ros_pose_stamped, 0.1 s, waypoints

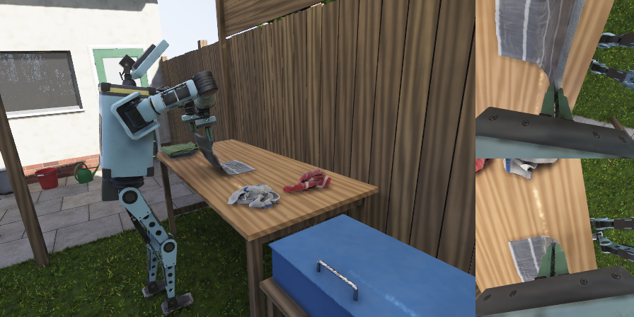R 392 -156 460, 9 -17 -98, -100 1 -9, 4. L 392 110 461, 8 0 -100, -100 1 -8, 4. Base. Camera -186 -1578 776, 45 85 -28, 87 -48 -6
right_pose: {position: {x: 0.3924, y: -0.1558, z: 0.4598}, orientation: {x: 0.698, y: -0.709, z: 0.094, w: 0.029}}
right_gripper: {position: 0.0039}
left_pose: {position: {x: 0.3916, y: 0.1103, z: 0.4608}, orientation: {x: -0.703, y: 0.710, z: -0.029, w: 0.031}}
left_gripper: {position: 0.0044}
base: {forward: 0.0000, left: 0.0000, turn_left: 0.000}

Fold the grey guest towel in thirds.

right_pose: {position: {x: 0.3902, y: -0.1563, z: 0.4609}, orientation: {x: 0.698, y: -0.709, z: 0.097, w: 0.030}}
left_pose: {position: {x: 0.3899, y: 0.1111, z: 0.4622}, orientation: {x: -0.703, y: 0.710, z: -0.028, w: 0.033}}
left_gripper: {position: 0.0037}
